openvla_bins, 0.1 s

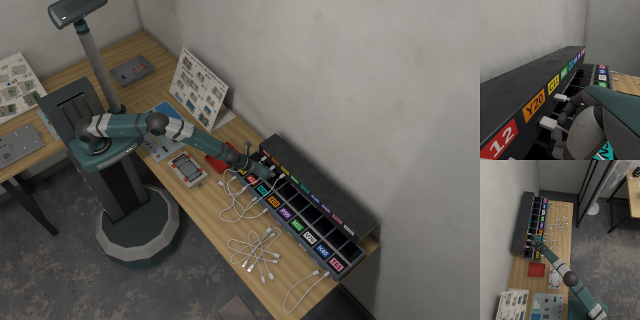R 148 54 1897, 52 6 85, 66 60 -44, 3, tips 18 33 107, 19 58 108, 7 44 66. Base. Camera 1703, -3 -57 -82

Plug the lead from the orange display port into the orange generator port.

128 128 128 128 128 128 0 128 128 128 128 128 128 128 129 128 128 128 128
